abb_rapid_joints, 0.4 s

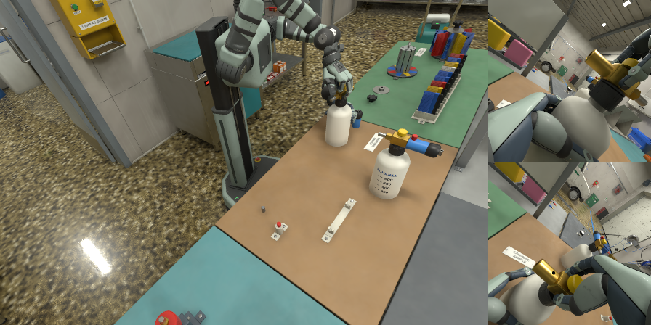R joints 157 -5 31 118 44 -15 46, 479 -143 226, 1 0 -100, 79 -61 1, 22, tips 12 21 104, 20 55 106, 6 57 106, -8 34 48. L joints 84 11 39 91 -55 20 -7, 482 -136 127, -12 -99 1, -99 12 1, 81, tips 12 14 102, 17 -87 104, 3 -86 106, -10 -87 102. Torso joints 711. Base. Camera 561 -1064 760, -38 62 -68, 91 39 -15
T_ROB_R: MoveAbsJ [156.6,-4.9,30.8,118.2,43.7,-15.4,45.8], vmax, fine, tool0;
T_ROB_R: g_MoveTo 22.1;
T_ROB_R: Set_thumb [12.1,20.9,104.5];
T_ROB_R: Set_index [20.3,54.8,105.7];
T_ROB_R: Set_middle [5.7,56.6,105.7];
T_ROB_R: Set_ring [-8.1,34.1,47.9];
T_ROB_L: MoveAbsJ [84.1,10.8,38.5,91.4,-55.0,20.1,-6.8], vmax, fine, tool0;
T_ROB_L: g_MoveTo 80.6;
T_ROB_L: Set_thumb [11.9,14.0,101.9];
T_ROB_L: Set_index [17.4,-86.7,104.3];
T_ROB_L: Set_middle [3.0,-86.4,105.7];
T_ROB_L: Set_ring [-10.3,-86.8,102.3];
Set_torso [711.1];
Set_base [0.0,0.0,0.0];

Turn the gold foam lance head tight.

T_ROB_R: MoveAbsJ [156.3,-5.2,30.7,117.9,43.4,-15.7,45.4], vmax, fine, tool0;
T_ROB_R: g_MoveTo 26.5;
T_ROB_R: Set_thumb [12.0,18.1,104.5];
T_ROB_R: Set_index [19.6,57.8,105.8];
T_ROB_R: Set_middle [5.7,59.4,105.3];
T_ROB_R: Set_ring [-8.1,34.3,48.0];
T_ROB_L: MoveAbsJ [84.3,10.8,38.5,91.5,-54.9,20.2,-6.8], vmax, fine, tool0;
T_ROB_L: g_MoveTo 72.7;
T_ROB_L: Set_thumb [12.0,-16.1,107.1];
T_ROB_L: Set_index [17.3,-74.2,106.9];
T_ROB_L: Set_middle [3.6,-68.9,105.6];
T_ROB_L: Set_ring [-10.0,-80.6,103.5];
